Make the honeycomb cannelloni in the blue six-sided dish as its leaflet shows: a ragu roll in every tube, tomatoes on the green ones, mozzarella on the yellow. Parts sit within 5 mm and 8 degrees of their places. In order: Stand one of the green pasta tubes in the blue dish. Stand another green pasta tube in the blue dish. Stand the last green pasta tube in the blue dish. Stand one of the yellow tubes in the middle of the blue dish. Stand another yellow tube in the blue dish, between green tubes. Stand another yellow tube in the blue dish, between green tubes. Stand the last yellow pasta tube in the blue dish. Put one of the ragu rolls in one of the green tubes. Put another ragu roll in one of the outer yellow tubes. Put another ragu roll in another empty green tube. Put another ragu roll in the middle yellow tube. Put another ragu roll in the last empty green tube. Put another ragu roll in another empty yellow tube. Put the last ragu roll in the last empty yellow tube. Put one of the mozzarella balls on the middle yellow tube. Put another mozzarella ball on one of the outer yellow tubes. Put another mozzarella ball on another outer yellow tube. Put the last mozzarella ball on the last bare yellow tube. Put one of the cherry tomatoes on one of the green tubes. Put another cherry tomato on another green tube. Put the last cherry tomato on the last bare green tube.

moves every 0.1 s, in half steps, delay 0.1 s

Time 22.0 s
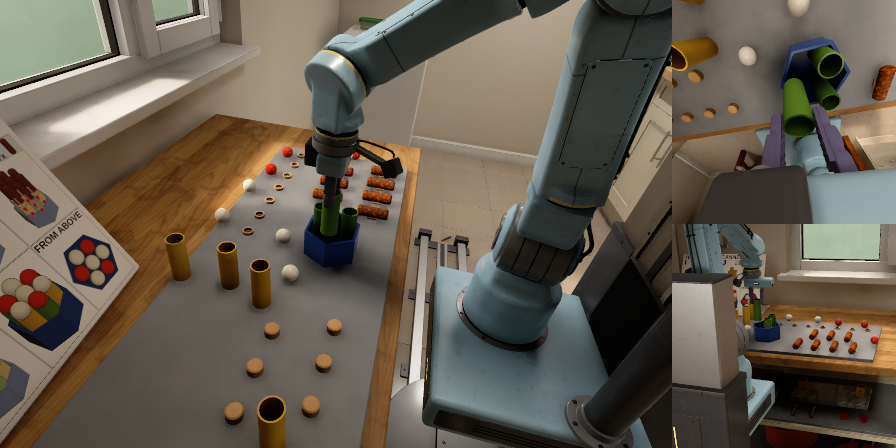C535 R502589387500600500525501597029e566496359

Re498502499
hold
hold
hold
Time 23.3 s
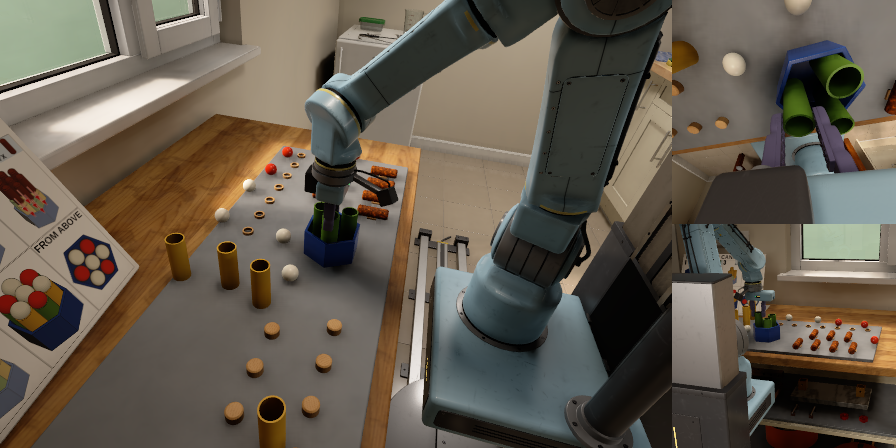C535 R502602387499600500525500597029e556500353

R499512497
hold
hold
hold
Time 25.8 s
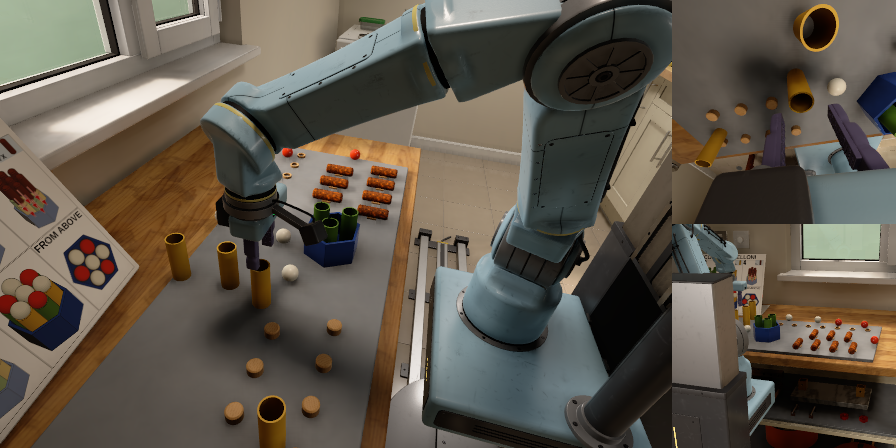C535 R475597357500600500525500597044e545510335

hold
R499514502
R498528504
R498530504
R500522504
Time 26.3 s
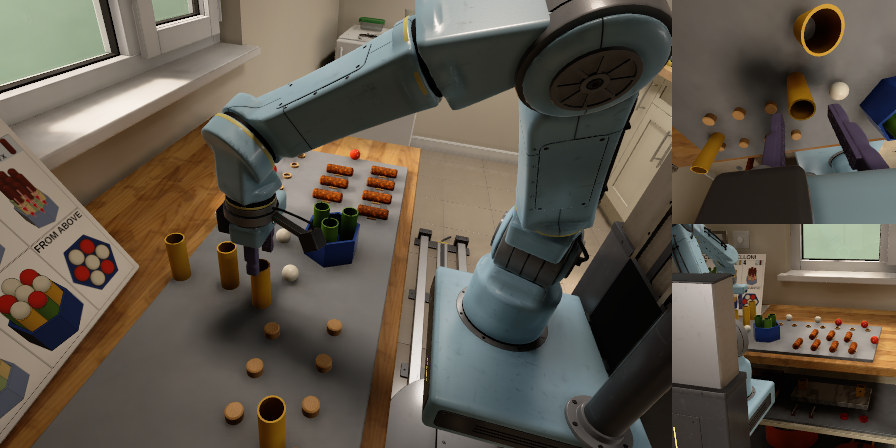C535 R475601358500600500525500597044e543512334

R502514505
R502506505
hold
R499500502
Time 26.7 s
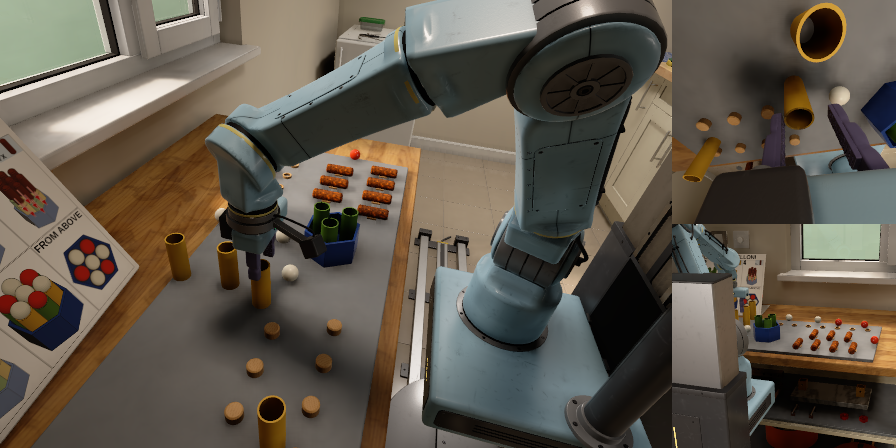C535 R475603359500600500525500597044e542512334

R499500502500500500483
R500500500
hold
hold
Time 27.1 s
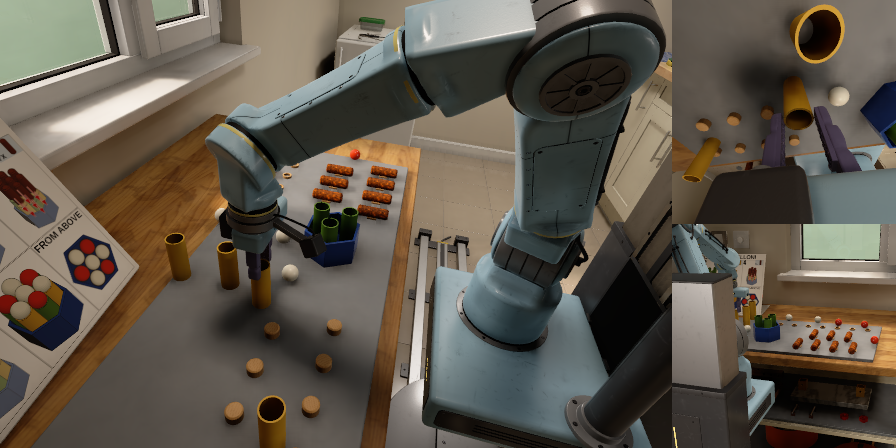C535 R475603359500600500525500597029e542512334

R500496500
R502470501
R506444507500500500497
R524436531502500496500
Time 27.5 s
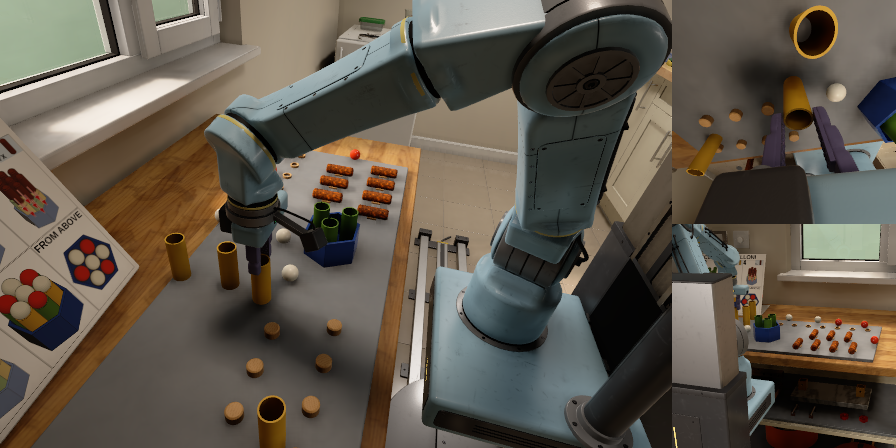C535 R476597359500600500525500597029e546510336

R541440558501500492500e538462550
R555450572501500492500e538460559
R562458582502500490500e540464555
R562462582504500491500e538470555
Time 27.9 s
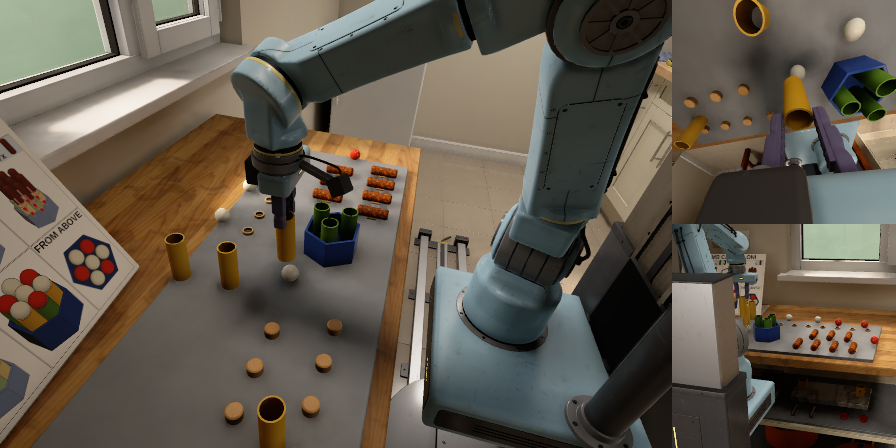C535 R487585374506600502525497597029e554502347

R560464581504500491500e538474555
R558468576502500490500e535478551
R550474568501500492500
R534494544502500494500
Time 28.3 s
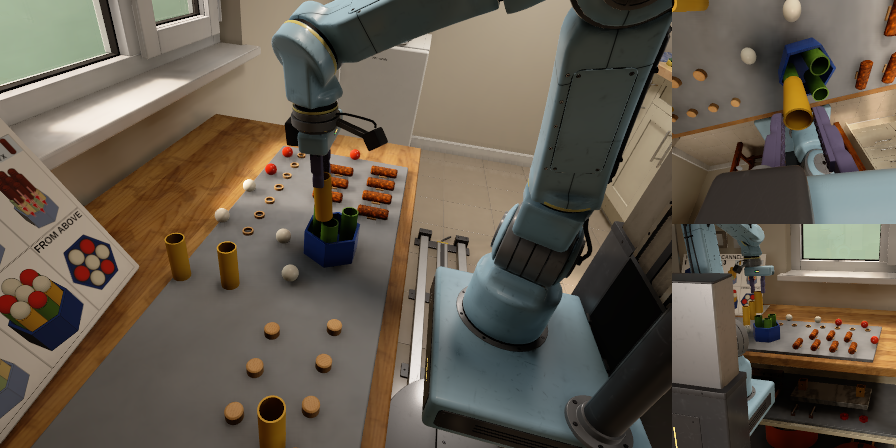C535 R499578391512599503525494597029e563497359

R517514522
R505516509
hold
hold
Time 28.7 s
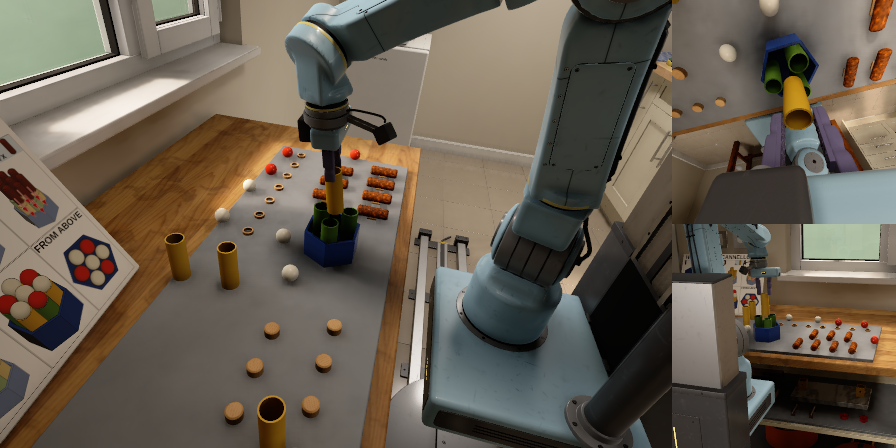C535 R502580394513599504525493597029e562497359

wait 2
R501504498
R501508498502500501500
R500510500
R500508500
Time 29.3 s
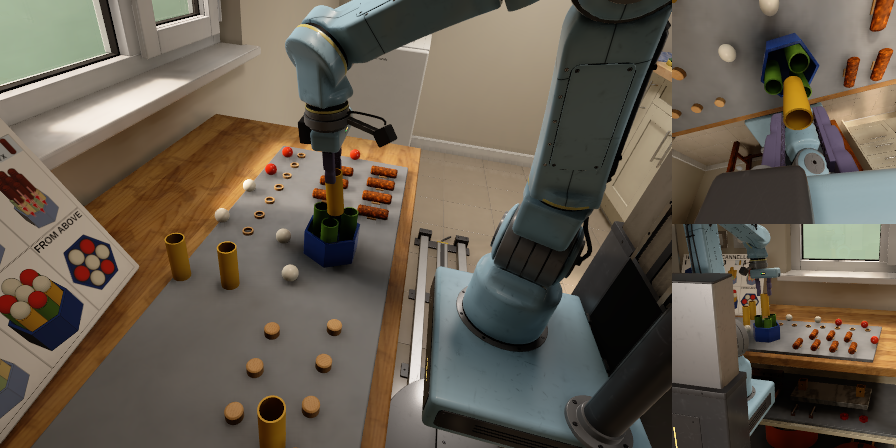C535 R502581393513599505525492597029e562497358

R498504499
R496502498
R498504499500500504500
R504508502498500510500
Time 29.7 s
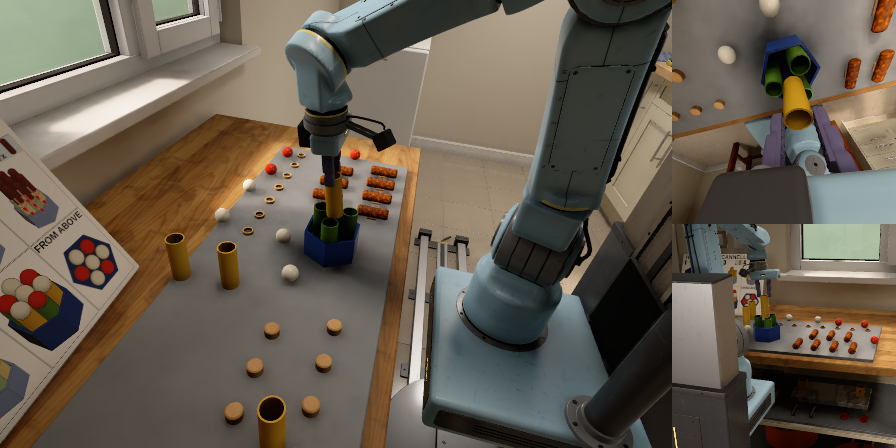C535 R501582393512599505525492597029e562497358

R509508504495500513500
R511512505494500515500
R510522502497500514500
R506534502498500510500
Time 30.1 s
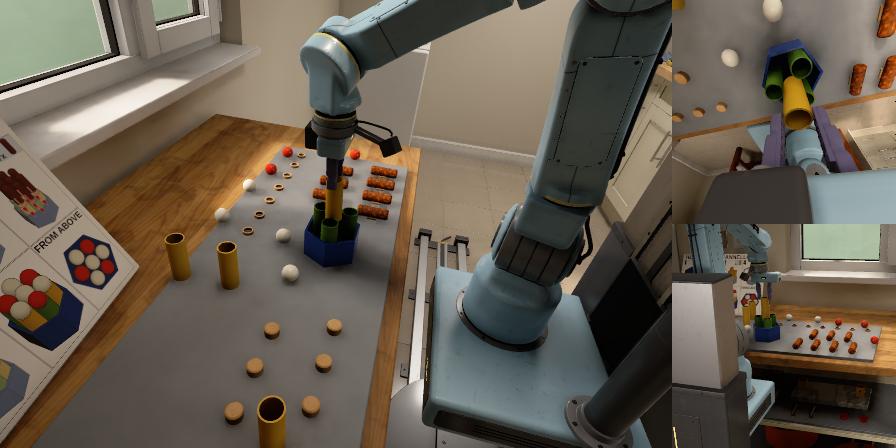C535 R503585394502600501525498597029e567495364

R502544501
R502546501
R500542500
R500536500
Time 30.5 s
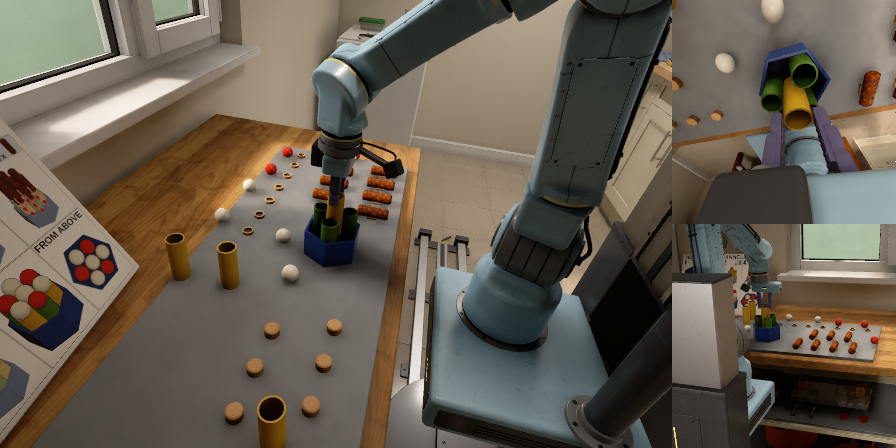C535 R504594394499600501525499597029e561497360

R500526500
R500514500
R500506500
R500502500
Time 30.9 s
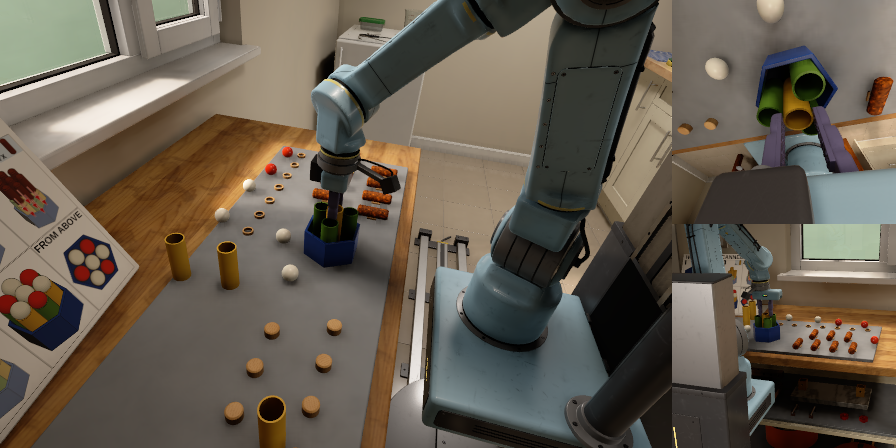C535 R504599394499600501525499597029e558498358

hold
hold
R500500500500500500507
hold
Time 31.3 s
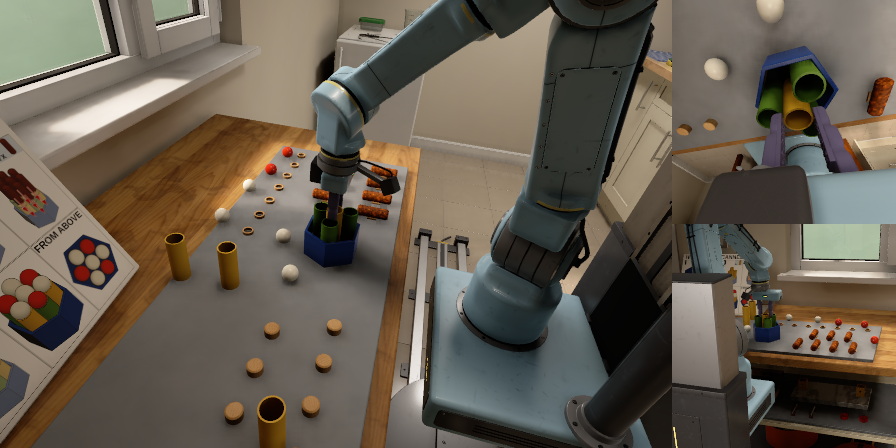C535 R504599394499600501525499597036e558498358

hold
hold
R493492495
R482476486e508498501
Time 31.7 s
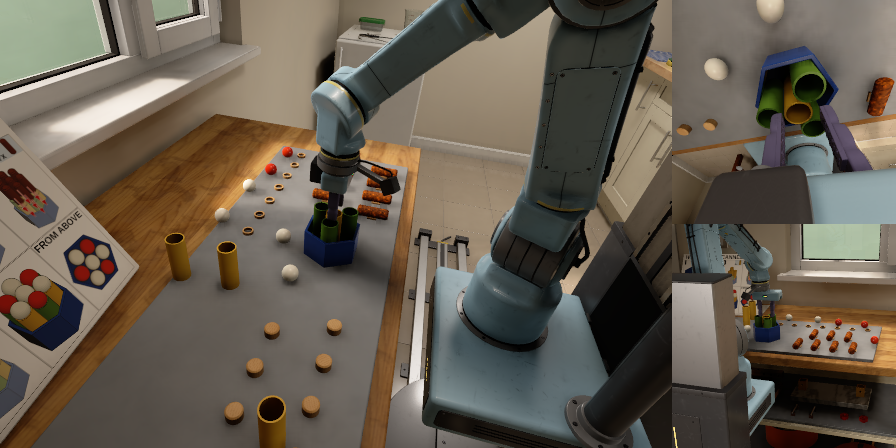C535 R503599394499600501525499597036e558498358

R459476473500500500508e494504489
R433490457
R414500445
R413502443
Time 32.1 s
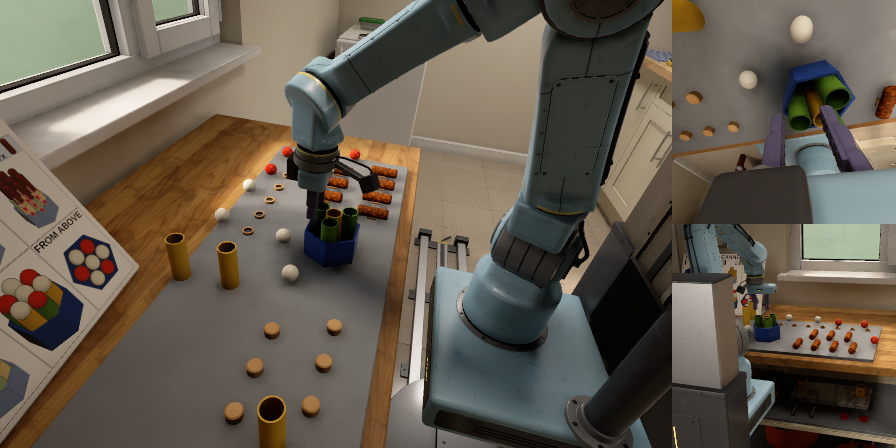C535 R487596383499600501525499597038e551502352

R414502445498500499500
R412502445
R415502448
R425502452e453536478
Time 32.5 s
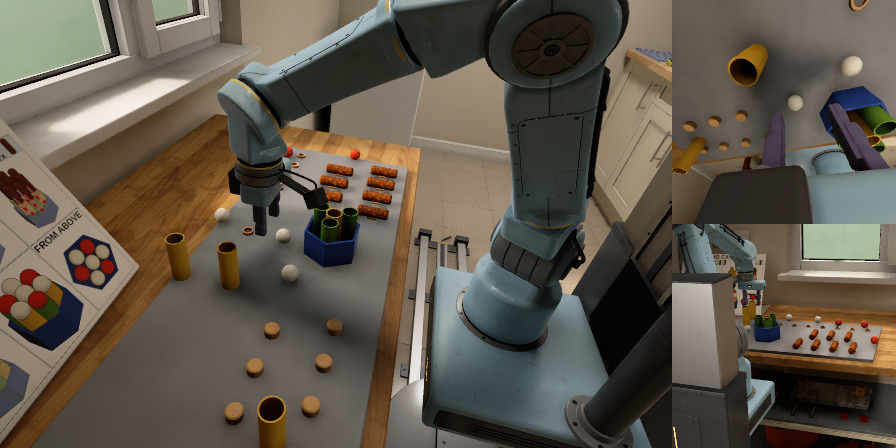C535 R471596373500600501525499597044e538511342

R442502463
R459502474
R477502486
R492500494
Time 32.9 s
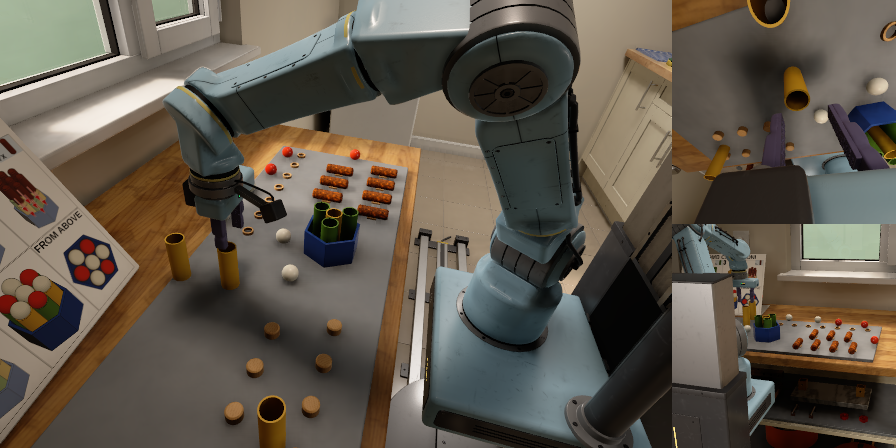C535 R461597367500600500525500597044e532516340

R498498499
hold
hold
hold
R499516502
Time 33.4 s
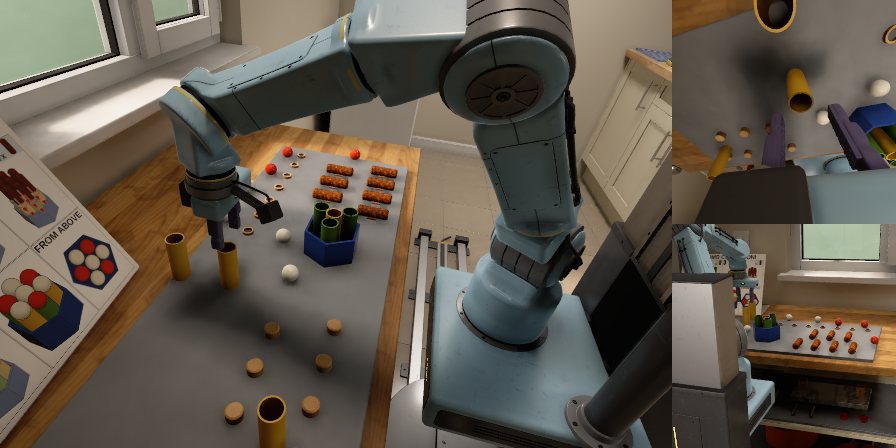C535 R461597367500600500525500597044e532516340

R498530504
R499530502
R501522503
R502514505
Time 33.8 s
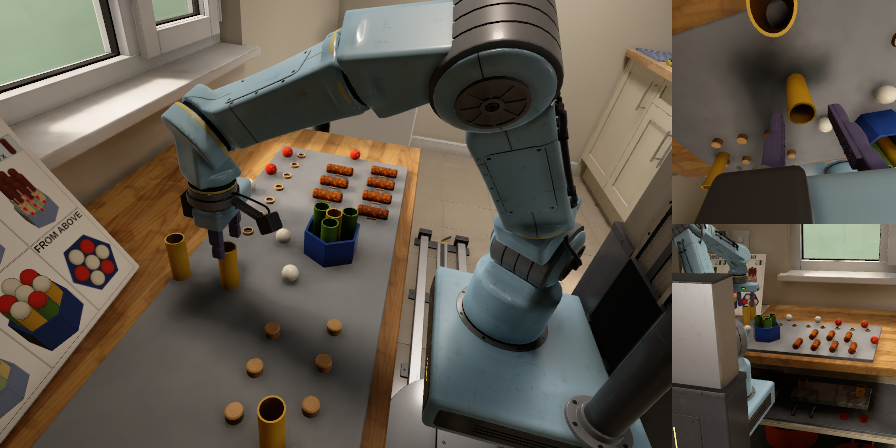C535 R461602367500600500525500597044e530518339

R500504506
R500500504
hold
hold
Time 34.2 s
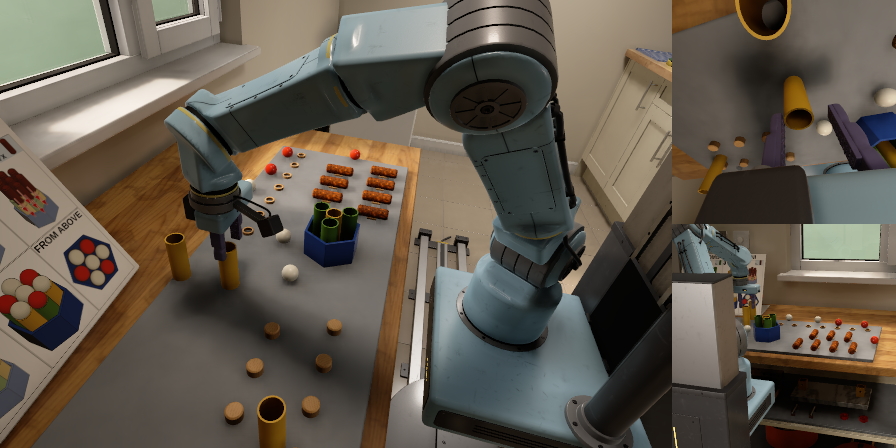C535 R461603368500600500525500597044e529518339

R500500500500500500483
hold
hold
hold
R500496500500500500496
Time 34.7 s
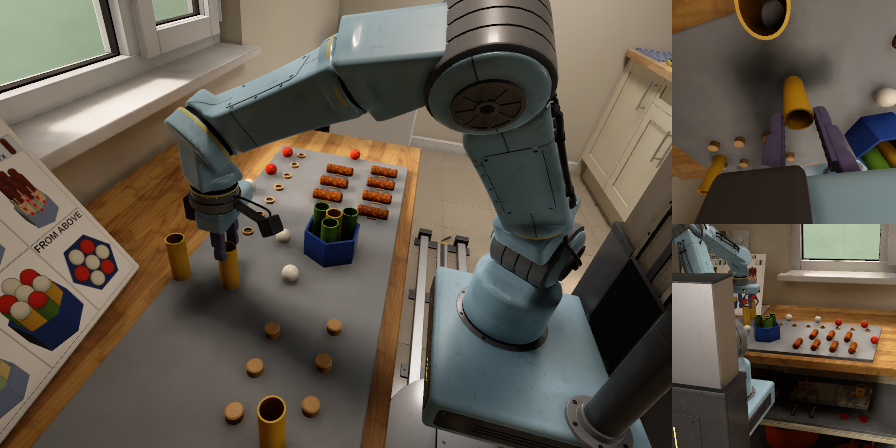C535 R461603368500600500525500597029e529518339

R502476501
R508454506
R536452523
R562462543e553452535
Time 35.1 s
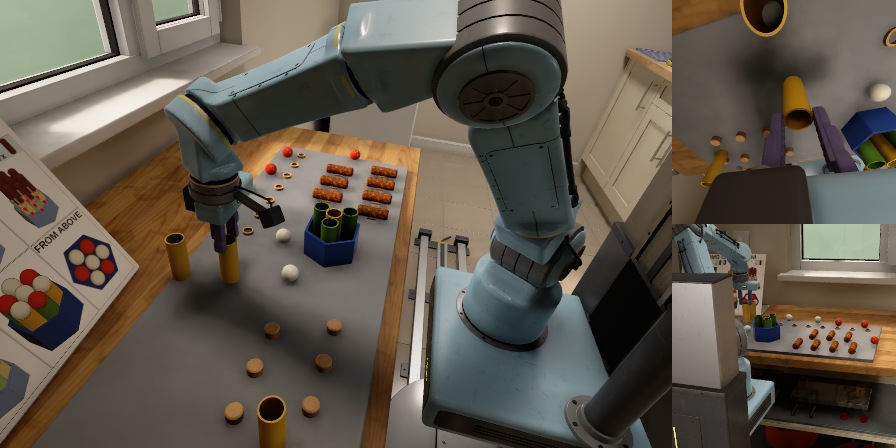C535 R462597369500600500525500597029e534514341

R576470553
R578472553
R578474552
R578474553
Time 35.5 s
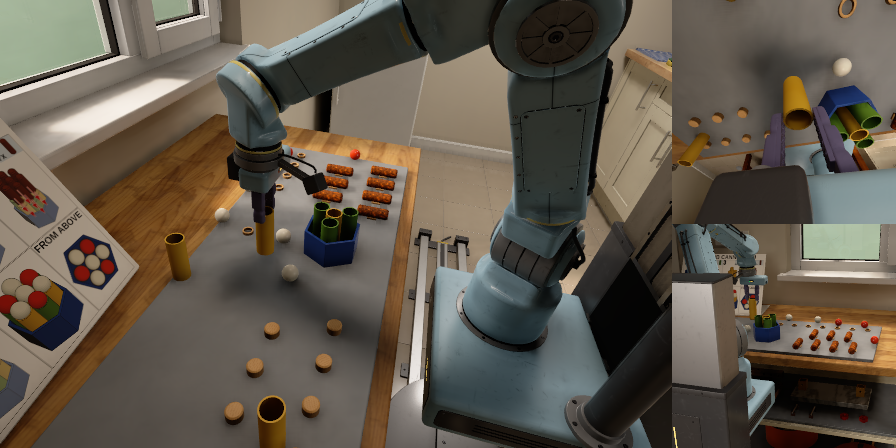C535 R479590380499600500525500597029e548503350

R567478547
R559482540e553472545
R539498527e532484533
R518512514
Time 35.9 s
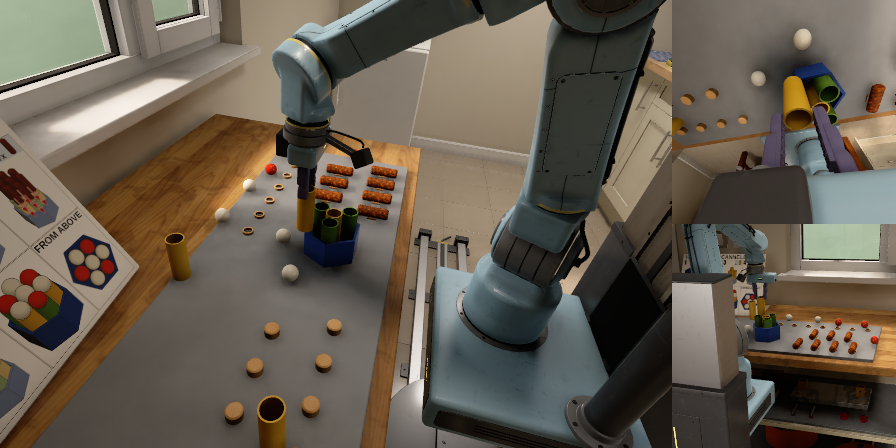C535 R493585390499600500525500597029e559498359

R505512504
hold
hold
hold
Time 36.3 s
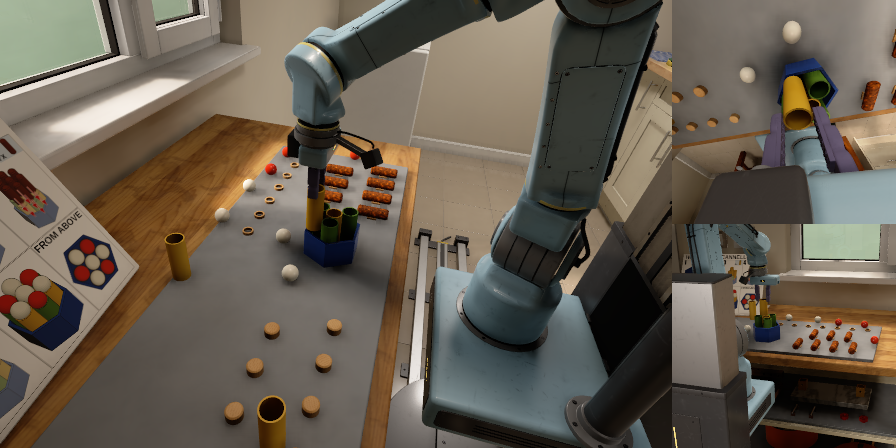C535 R495587391500600500525500597029e559498359

hold
R506502502
R509506504502500501500
R509506504
R506506502
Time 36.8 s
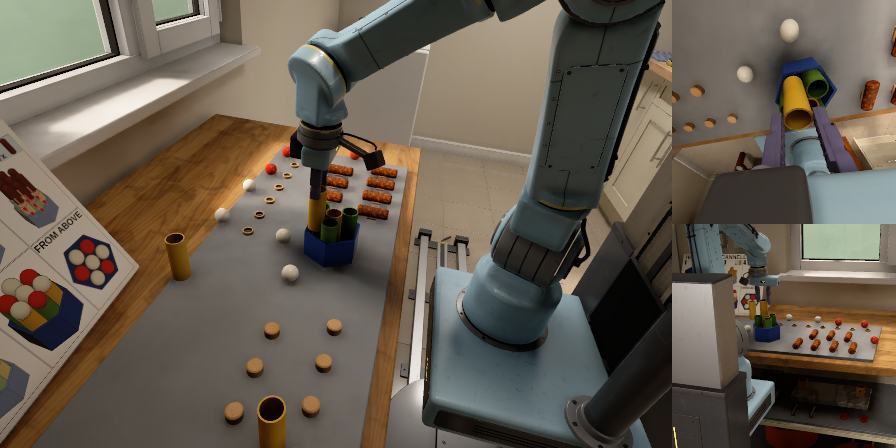C535 R496588392499600501525499597029e560497359

R502510501
R500516500
R500528500
R500538500
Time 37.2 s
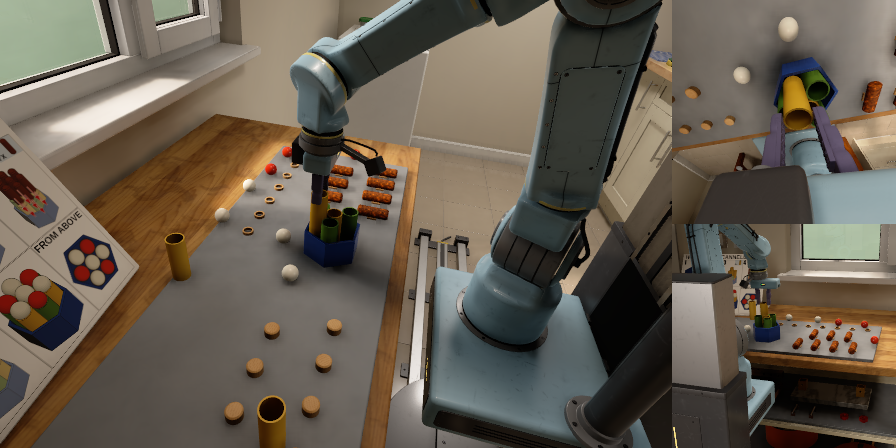C535 R496592392500600501525499597029e557498358

R500538500
R500530500
R500520500
R500512500
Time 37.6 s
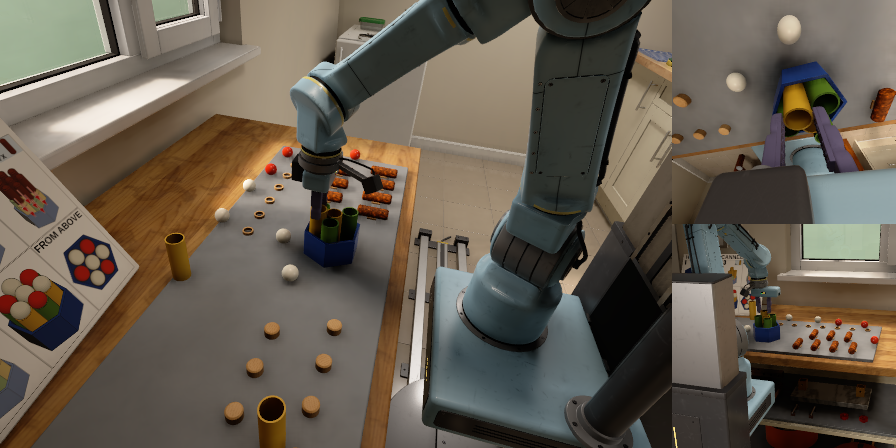C535 R496599392500600501525499597029e552500356

hold
hold
hold
R500500500500500500510
R500500500500500500507
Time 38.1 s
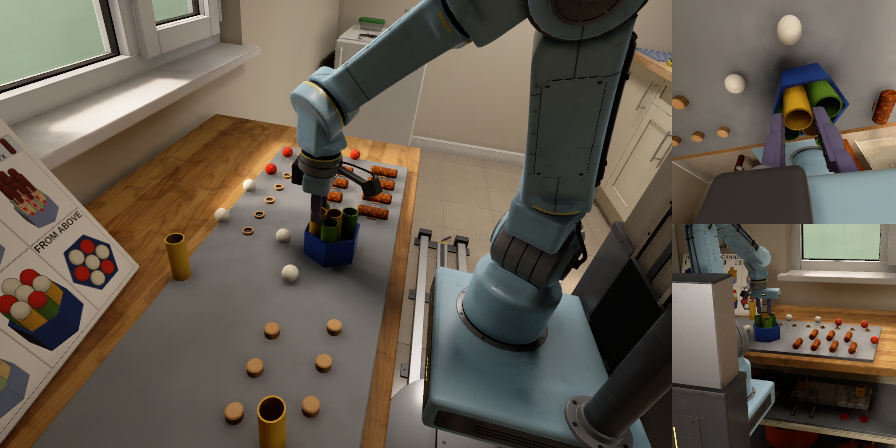C535 R496600392500600501525499597030e552501356

hold
hold
R493494497
R479482489
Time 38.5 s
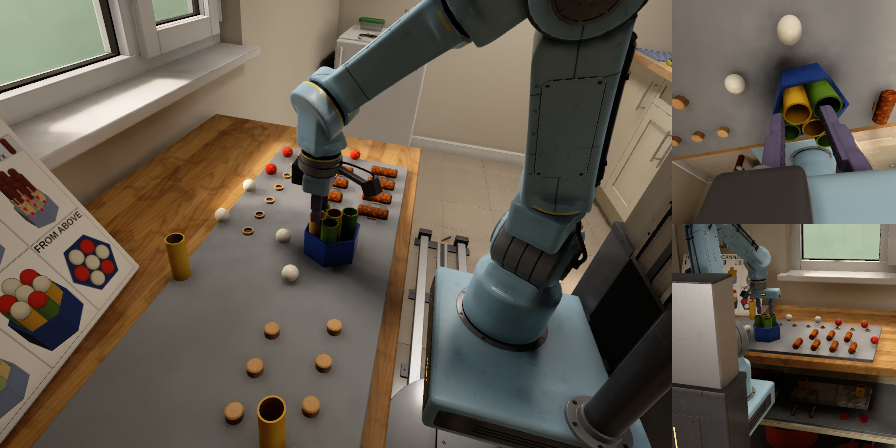C535 R496599392499600501525499597036e552501355

R454480481
R425490471
R409500465500500500508e440534473
R407500464
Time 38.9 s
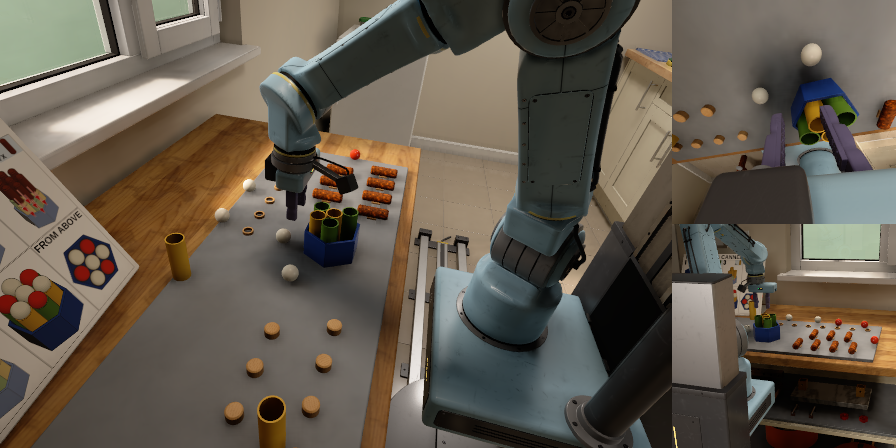C535 R481597386500600501525499597036e543506350

R408500466
R405502463
R405500463
R406500466497500501500e434558477
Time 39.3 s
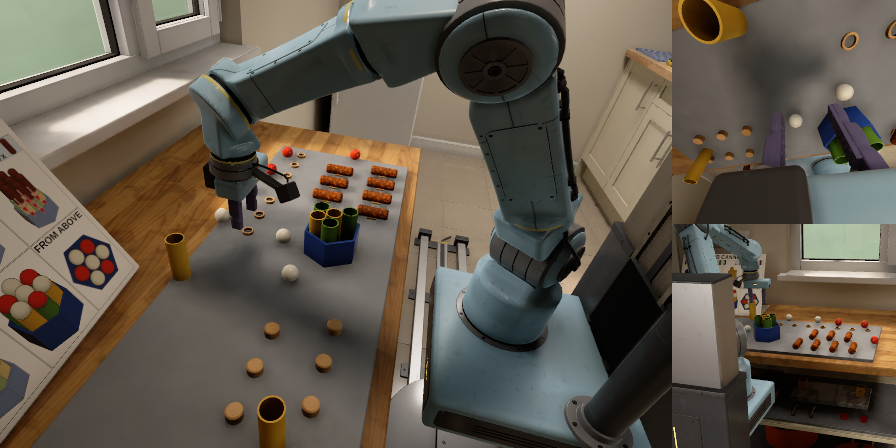C535 R460596378500600501525499597044e529516345

R410500467e436560482
R418502468e444556490
R438500477500500500500e457548489
R457500484e470538490
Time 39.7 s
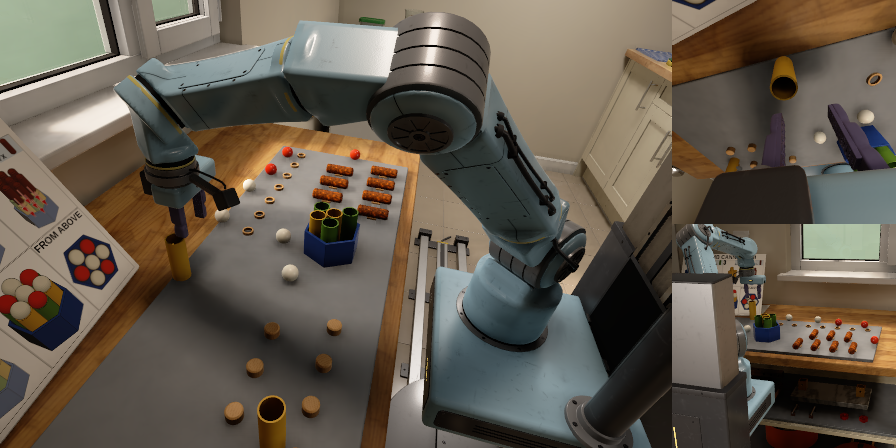C535 R443597371500600500525500597044e517529342

R475500492e483522495
hold
hold
hold
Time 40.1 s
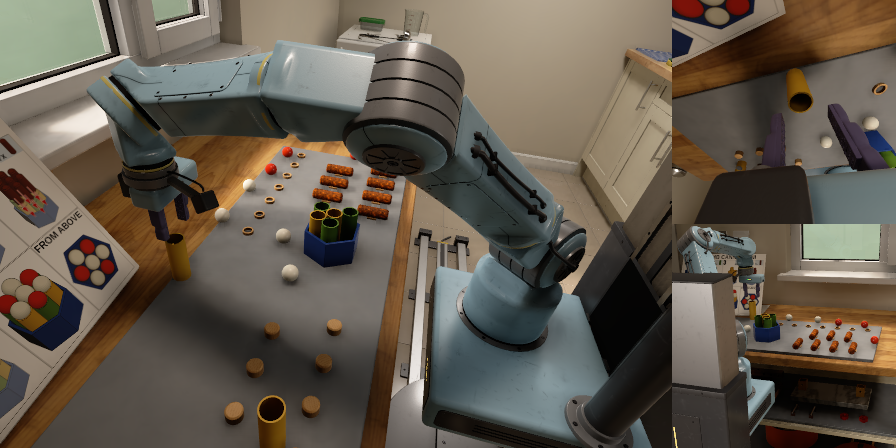C535 R440597370500600500525500597044e514531341

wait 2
R500514500
R499530502
R499532502
R498522504
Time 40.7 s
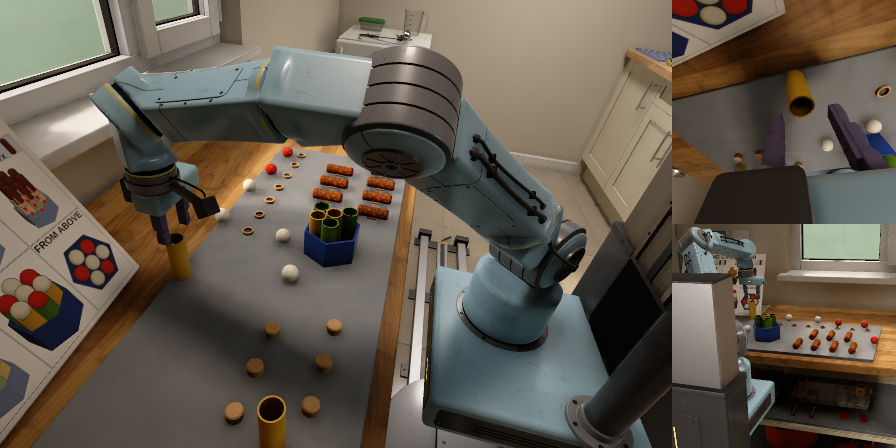C535 R440601371500600500525500597044e513533340

R500512504
R502506505
hold
R499500502
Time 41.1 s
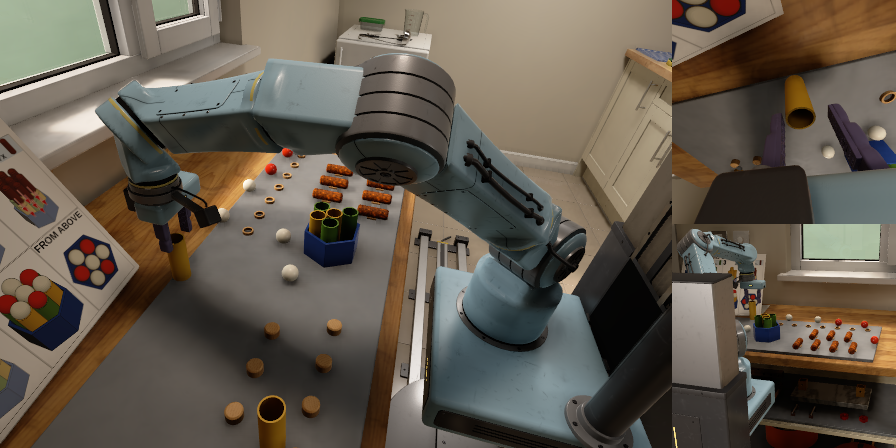C535 R440603371500600500525500597044e513534340

R500500500500500500483
R500500500
hold
hold
